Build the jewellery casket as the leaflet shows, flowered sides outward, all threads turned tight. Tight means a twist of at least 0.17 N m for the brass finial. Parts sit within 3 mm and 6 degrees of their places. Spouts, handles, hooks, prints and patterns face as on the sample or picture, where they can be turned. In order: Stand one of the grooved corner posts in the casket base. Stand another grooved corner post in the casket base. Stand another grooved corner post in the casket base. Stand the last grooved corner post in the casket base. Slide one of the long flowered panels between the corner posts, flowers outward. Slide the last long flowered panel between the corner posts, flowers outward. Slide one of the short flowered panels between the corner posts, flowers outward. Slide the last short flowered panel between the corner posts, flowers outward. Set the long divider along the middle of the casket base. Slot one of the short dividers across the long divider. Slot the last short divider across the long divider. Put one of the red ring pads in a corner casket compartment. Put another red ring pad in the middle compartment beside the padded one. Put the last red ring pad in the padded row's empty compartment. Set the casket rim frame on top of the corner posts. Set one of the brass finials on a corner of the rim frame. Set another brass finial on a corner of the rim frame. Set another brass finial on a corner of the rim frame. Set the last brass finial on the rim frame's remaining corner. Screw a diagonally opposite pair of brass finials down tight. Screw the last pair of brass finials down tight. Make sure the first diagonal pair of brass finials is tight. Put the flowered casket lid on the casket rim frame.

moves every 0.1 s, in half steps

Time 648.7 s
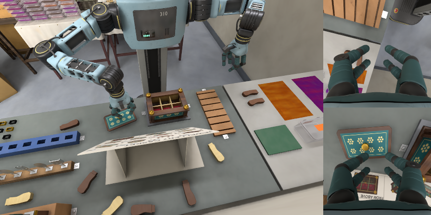C555 R454651345500600501591499540032t518475631i519524631m481525631r481476631e388596380 L587626401500600500457500590031t518523631i519477631m481477631r481523631e615584471

R440554483498488501500
R467538492498492501500
R486522498
hold
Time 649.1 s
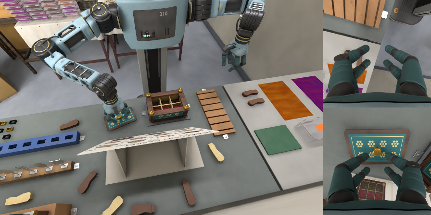C555 R448657344500600500589500545032t518475631i519524631m481525631r481476631e383597384 L587627401500600500457500590031t518523631i519477631m481477631r481523631e615584471

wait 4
R498498501
hold
hold
R498500501
hold
hold
hold
R501512502
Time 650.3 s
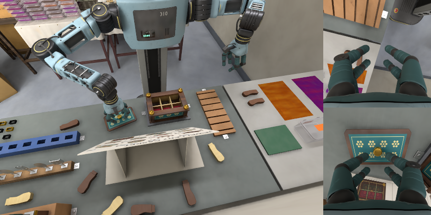C555 R448658344500600500589500545032t518475631i519524631m481525631r481476631e383597384 L587627401500600500457500590031t518523631i519477631m481477631r481523631e615584471

R501526502500502500500
R501534502
R501534502t500506500i500494500m500495500r500506500
R499524503t500510500i500490500r500510500
